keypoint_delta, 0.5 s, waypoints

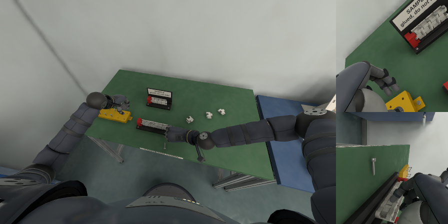R 20 601 314, -17 64 75, -98 0 -22, 24, tips 14 20 124, 15 75 126, 6 44 74, -10 40 66, -21 39 60. L -251 564 430, -4 100 2, -24 2 -97, 26, tips 15 -27 124, 24 -67 126, 6 -67 125, -10 -40 66, -21 -39 59. Base. Head 7 54. Camera 650, 0 81 59, 100 0 0

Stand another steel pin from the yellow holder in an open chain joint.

R501499499504500501495500499t501500500i500500500m500500500r500500499l500500499 L417517540499501497501500506t500500500i499499499m500500500r500500500l500500500 B500500500
